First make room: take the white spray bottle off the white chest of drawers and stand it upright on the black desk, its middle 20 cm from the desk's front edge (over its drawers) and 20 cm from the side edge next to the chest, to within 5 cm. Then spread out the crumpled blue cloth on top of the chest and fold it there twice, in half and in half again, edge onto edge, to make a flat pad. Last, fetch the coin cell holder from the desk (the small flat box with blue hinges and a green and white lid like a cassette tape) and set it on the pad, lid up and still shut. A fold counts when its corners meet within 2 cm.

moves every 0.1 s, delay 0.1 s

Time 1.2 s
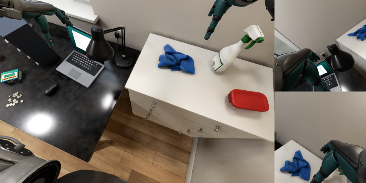C569 R567575340500600501537499593096t515488623i521606624m504606625r487607622e605557244 L429588342500600499463499407096t515512623i521394624m504394625r487393622e362582264 E522569

hold
E491495
E467482
E433464
E399446
E374433
E364427
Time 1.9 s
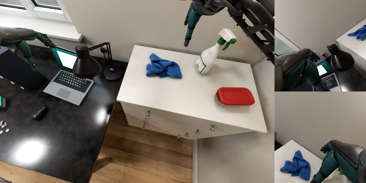C563 R544576349500600501517499599096t515488623i521606624m504606625r487607622e601559263 L409590322500600499483499401096t515512623i521394624m504394625r487393622e359583233 E510562

E369430
E390441
E424460
hold
hold
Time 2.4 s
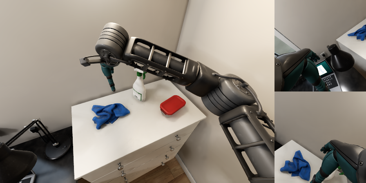C543 R469582348500600501456499590096t515488623i521606624m504606625r487607622e565565311 L375596247501600499544499410096t515512623i521394624m504394625r487393622e387589145 E474543

hold
hold
hold
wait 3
R499501499499500501500
R496502497498501503500
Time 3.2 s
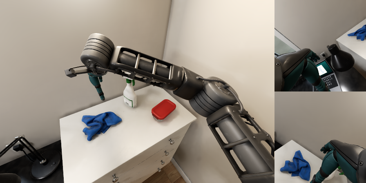C542 R461583345499600500450499587096t515488623i521606624m504606625r487607622e560566315 L374596238501600499550499413096t515512623i521394624m504394625r487393622e393590138 E470541

R494503496496502506500
R492503494494502508500e503504501
R490504492491503510500e504504501
R488504490489504512500e505505501
R486504488487505514500e503510502
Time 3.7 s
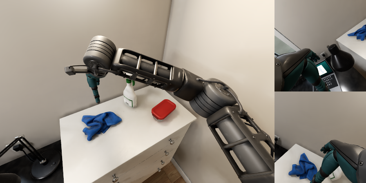C542 R457584342487599490453502588096t515488623i521606624m504606625r487607622e561567315 L374596238501600499550499413096t515512623i521394624m504394625r487393622e392590138 E470541

R484502486485506516500e504510502
R483501484482507518500e506510502
R483500484480508519500e507511502
R483497483477509520500e507512502
R483493482473510521500e507513502
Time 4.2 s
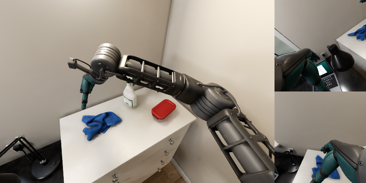C542 R448585333456583466461517591096t515488623i521606624m504606625r487607622e563572316 L374596238501600499550499413096t515512623i521394624m504394625r487393622e393590138 E470541

R484490483470511521500e508515501
R486486484467512522500e510516502
R489483486463513522500e510516501
R492479488460513521500e513518500
R495475493457513521500e511516500
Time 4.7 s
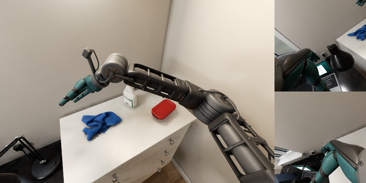C542 R439576324424532444466554577096t515488623i521606624m504606625r487607622e568580317 L374596238501600499550499413096t515512623i521394624m504394625r487393622e393590138 E470541

R498475498453513520500e512519499
R502473503450512520500e512517499
R506474508448511519500
R511475514446510518500
R515478519443509518500
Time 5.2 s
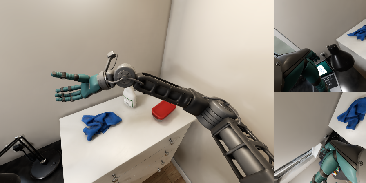C542 R440558327415455472450585514096t515488623i521606624m504606625r487607622e576590316 L374596238501600499550499413096t515512623i521394624m504394625r487393622e392590138 E470541

R518481524442508518500e516516496
R522486529441506518500
R525490532440504519500
R527497534439503520500
R529502535439502521500
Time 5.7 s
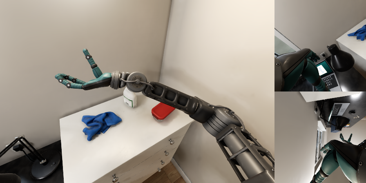C542 R452551344435438543426540446096t515488623i521606624m504606625r487607622e584598314 L374596238501600499550499413096t515512623i521394624m504394625r487393622e393590138 E470541

R530508535440501522500
R531514535442501523500e515517492
R531519532443500525500e515514492
R533522531445501526500e516513491
R533525528446501527500e516512491
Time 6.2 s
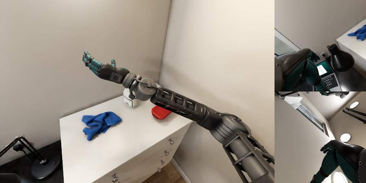C542 R469560363452487587429448452096t515488623i521606624m504606625r487607622e592606310 L374596238501600499550499413096t515512623i521394624m504394625r487393622e393590138 E470541

R532529525448502528500e516511491
R531531522451503528500e515508492
R531532519454505528500e515508491
R531534516457506528500e514508491
R530534513459508528500e514507491
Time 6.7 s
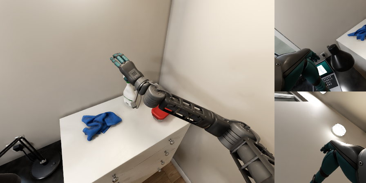C542 R483576374450534580462409515096t515488623i521606624m504606625r487607622e599609306 L374596238501600500550499413096t515512623i521394624m504394625r487393622e393590138 E470541

R530534511462509527500e513505492
R529533508465511526500e513504492
R528532505468512525500e512505492
R526531502470512523500e511503493
R525530501473513521500e510502494
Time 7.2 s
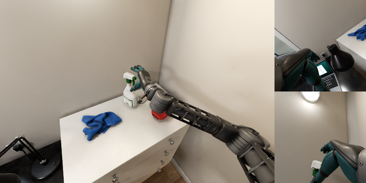C542 R499595377439554558514435575096t515488623i521606624m504606625r487607622e607612301 L374596238501600499550499413096t515512623i521394624m504394625r487393622e393590138 E470541

R524528500475513519500e509501494
R522526498478513517500e508500495
R521524497481513515500e508501495
R519522496483512512500e507502495
R517519495485511511500e506501496
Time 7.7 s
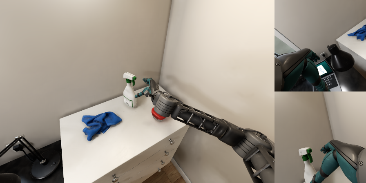C542 R509607376435556552544472585096t515488623i521606624m504606625r487607622e611613298 L374596238501600499550499413096t515512623i521394624m504394625r487393622e393590138 E470541

R515516496487510509500e505499497
R513515496490509507500e504500497
R511511496492507506500e503500497
R508509497494506505500e503501498
R506506498496504503500
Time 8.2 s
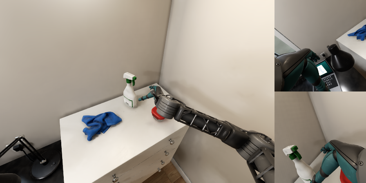C542 R517615374435556551560497580096t515488623i521606624m504606625r487607622e614613296 L374596238501600499550499413096t515512623i521394624m504394625r487393622e393590138 E470541

R503503499497502501500
hold
R500500500500501500500
hold
R500500500
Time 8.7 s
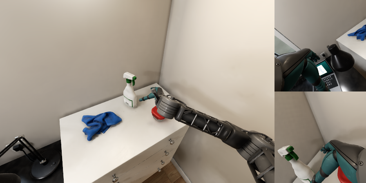C542 R517616374435557551562500578096t515488623i521606624m504606625r487607622e614613296 L374596238501600499550499413096t515512623i521394624m504394625r487393622e393590138 E470541

R498501502r500498500
R488510510t500507502i500496501m500498500
R476520518t500504501m500495500r500496500
R469526522500501500500t500509502i500495501m500496500
R470526522t500519503i500489502m500492500r500495500e464515508
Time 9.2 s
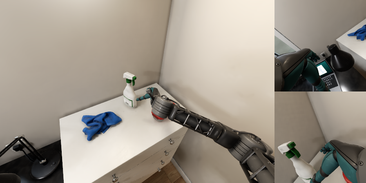C542 R510623380436557551562500578092t515494625i521601625m504602625r488603622e605619298 L374596238501600499550499413096t515512623i521394624m504394625r487393622e393590138 E470541

R471525522500501500500t500503501i500497501m500499500e466511507
R474523521t500509501i500494501m500497501r500495500e468509506
R475522519500501500500t500495499i500502499m500498500e470508505
R478519517t500510501i500494501m500494500r500496500
R481517515t500494498i500501499m500496500
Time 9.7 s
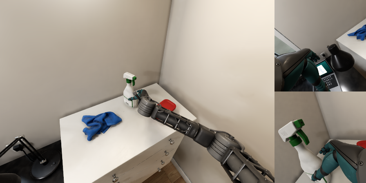C542 R497633389436557552563500577078t515503626i521595626m504597626r488597622e591623301 L374596238501600499550499413096t515512623i521394624m504394625r487393622e393590138 E470541

R483515513500501500500m500496500r500497500
R486513511t500493498
R488510510t500499499i500499499
R493506506t500505500i500498500m500498499
Rt500516501i500492501m500495500
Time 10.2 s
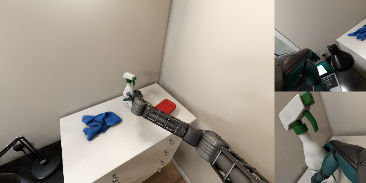C542 R489640396437557553564500577076t515501625i521593626m504592625r488593622e579625302 L374596238501600499550499413096t515512623i521394624m504394625r487393622e393590138 E470541

Rt500503500i500497500m500499500
Rt500500499i500498499m500495500r500495500
Rt500498499i500499499m500495500
Rt500502499i500496500m500495500r500495500
Rt500504500i500494500m499500500r500495500
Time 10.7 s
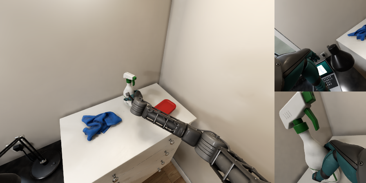C542 R489640396437557553564500577064t515508624i521587625m504586625r488588622e579625302 L374596238501600499550499413096t515512623i521394624m504394625r487393622e393590138 E470541

Rt500505500i500495500m500501500r500495500
Rt500505500i501500500r500495500
Rt500504500i500501500r500495500
Rt500504500r499500500
Rt500504500r500501500
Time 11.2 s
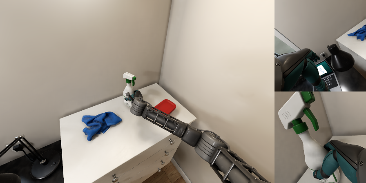C542 R489640396437557553564500577057t515514624i521585625m504586625r488583622e579625302 L374596238501600499550499413096t515512623i521394624m504394625r487393622e393590138 E470541

hold
Rt500506500i500496500m500498500r500499500
Rt501521496i500486499m500493499r500497500
Rt503536489i499478497m500488498r500495500
Rt504540486i499476496m500488498r500493499
R501497501t504541485i499474495m500486497
R500484500i500473495
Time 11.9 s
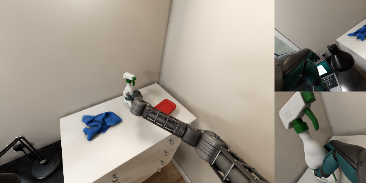C542 R489640396437557553564500577050t516519624i521583625m504584625r487583622e579625302 L374596238501600499550499413096t515512623i521394624m504394625r487393622e393590138 E470541

R500469499m501486498r501493499e503490506
R498458496501498501500e505487508
R498459491501496501500
R496467483500494500500
R495473477500492500500
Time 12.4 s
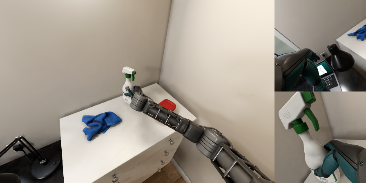C542 R489626392435557550561500579049t515518624i521583625m504584625r487583621e582621305 L374596238501600499550499413096t515512623i521394624m504394625r487393622e392590138 E470541

R493479471500490500500
R492485465500488500500
R490490459500485500500e521499496
R489494455501484501500e523498495
R489495452501483501500e522499494
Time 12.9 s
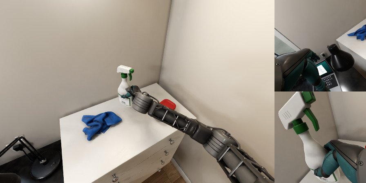C542 R485619377427557538546500589049t515518624i521583625m504583625r487583621e588620304 L374596238501600499550499413096t515512623i521394624m504394625r487393622e393590138 E470541

R488497450500483500500e519500494
R488497451500483500500e516499495
R487497451500482500500e514498496
R488497451500482500500e512497497
R488497451499483500500e510498497
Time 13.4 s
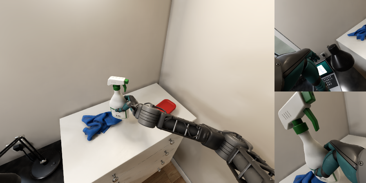C542 R478618348419557513515500599049t514518624i521582625m504583625r487583621e599620300 L374596238501600499550499413096t515512623i521394624m504394625r487393622e392590138 E470541

R488497451499483500500e507498498
R487496451500483500500e505498499
R487497451500483500500e503499500
R487497451500483500500e500500500
R486497451500482501500e498500501
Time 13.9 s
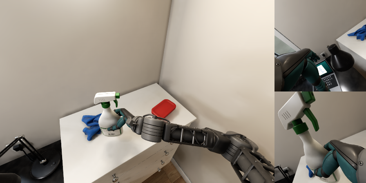C542 R471618321419557488486500599049t514518624i521582625m504583625r487583621e601620300 L374596238501600499550499413096t515512623i521394624m504394625r487393622e392590138 E470541

R486496450500482501500e495500502
R486496451500483500500e492501503
R486497451500483500500t506541484m500487497e489502503
R486497451500483500500e486503504
R487497450500483500500e484503504
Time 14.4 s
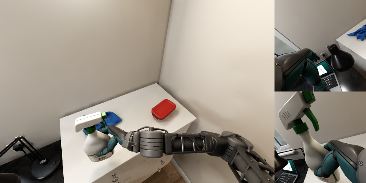C542 R465617297425557466459500591049t515518624i521583625m504583625r487583621e597621300 L374596238501600499550499413096t515512623i521394624m504394625r487393622e393590138 E470541

R486496450500482500500e481503504
R487496454500483500500e480503504
R491498471500490500500e486502503
R497498489500496500500
hold
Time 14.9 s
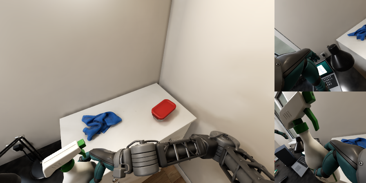C542 R459617273437557447436500577049t515518624i521582625m504583625r487583621e588623302 L374596238501600499550499413096t515512623i521394624m504394625r487393622e393590138 E470541

hold
hold
hold
B500500502
B500502510
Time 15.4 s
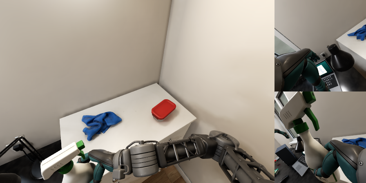C542 R459617273437557447436500576049t515518624i521583625m504583625r487583621e588623302 L374596238501600499550499413096t515512623i521394624m504394625r487393622e393590138 E470541

B500504521
B500506533
B500508543
B501510553
B501512562
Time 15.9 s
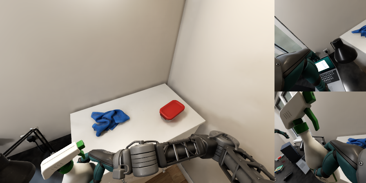C542 R459617273437557447436500577049t515518624i521583625m504583625r487583621e588623302 L374596238501600500550499413096t515512623i521394624m504394625r487393622e392590138 E470541

B501514570
B502515576
B504516580
R500498501 B505516583
B506516584
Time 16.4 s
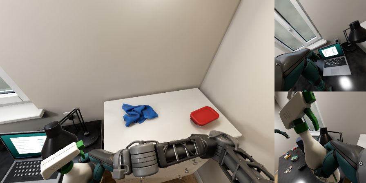C542 R459617273437557447436500577049t515518624i521583625m504583625r487583621e584623304 L374596238501600500550499413096t515512623i521394624m504394625r487393622e394590133 E470541

B506516584
B507515582
B508514578
B508512573
B508510567
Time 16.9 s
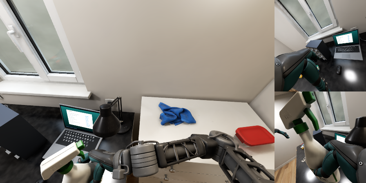C542 R459617273437557447436500576049t515518624i521583625m504583625r487583621e588623302 L374596238501600500550499413096t515512623i521394624m504394625r487393622e393590138 E470541

B507509559
B506507550
B505505540
B504504529
B502503517
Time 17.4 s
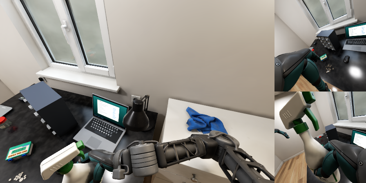C542 R459617273437557447436500576049t515518624i521583625m504583625r487583621e588623302 L374596238501600500550499413096t515512623i521394624m504394625r487393622e393590138 E470541

hold
hold
hold
hold
hold
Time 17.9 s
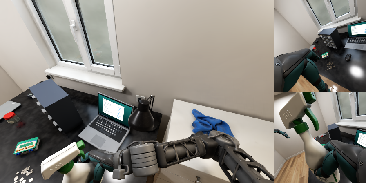C542 R459617273437557447436500577049t515518624i521583625m504583625r487583621e588623302 L374596238501600499550499413096t515512623i521394624m504394625r487393622e392590138 E470541

hold
hold
E509503
E531511
E563522
E596534
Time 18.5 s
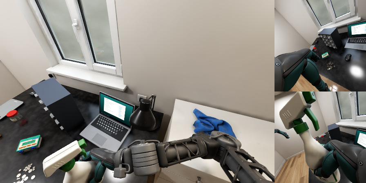C543 R462616276434557451440500580049t515518624i521583625m504583625r487583621e592622297 L375596246501600499545499410096t515512623i521394624m504394625r487393622e387590144 E474543

E626545
E647553
E659557
E659557
E649553
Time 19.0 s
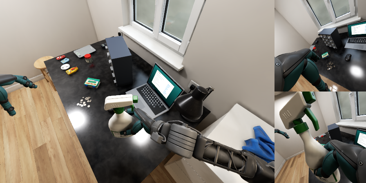C557 R500612294418557503504500600049t515518624i521583625m504583625r487583621e614618229 L413591326500600499478499402096t515512623i521394624m504394625r487393622e359585239 E513557

E628546
E598535
E562523
hold
hold
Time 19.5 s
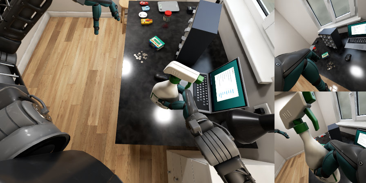C568 R534609289433557547557500582049t515518624i521583625m504583625r487583621e595615172 L478588362500600499429499430096t515512623i521394624m504394625r487393622e385582319 E545568

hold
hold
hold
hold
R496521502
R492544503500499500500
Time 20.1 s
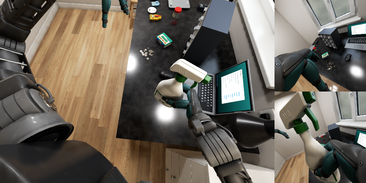C569 R535609289434557549559500580049t515518624i521583625m504583625r487582621e592616170 L481588363500600499427499431096t515512623i521394624m504394625r487393622e387582322 E547569

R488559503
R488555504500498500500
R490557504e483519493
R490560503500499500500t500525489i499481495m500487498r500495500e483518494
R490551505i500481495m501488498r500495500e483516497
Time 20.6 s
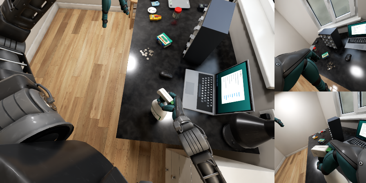C569 R529638291432557547558501582013t517542618i521567623m504574623r488578621e583627165 L481588363500600499427499431096t515512623i521394624m504394625r487393622e387582322 E547569

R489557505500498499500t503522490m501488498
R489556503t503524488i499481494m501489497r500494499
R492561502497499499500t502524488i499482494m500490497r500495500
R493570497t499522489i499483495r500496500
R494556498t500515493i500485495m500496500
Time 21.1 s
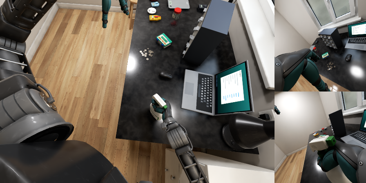C569 R525661294432556547555498583000t520553616i520560622m505561621r489575621e576634165 L481588363500600499427499431096t515512623i521394624m504394625r487393622e387582322 E547569

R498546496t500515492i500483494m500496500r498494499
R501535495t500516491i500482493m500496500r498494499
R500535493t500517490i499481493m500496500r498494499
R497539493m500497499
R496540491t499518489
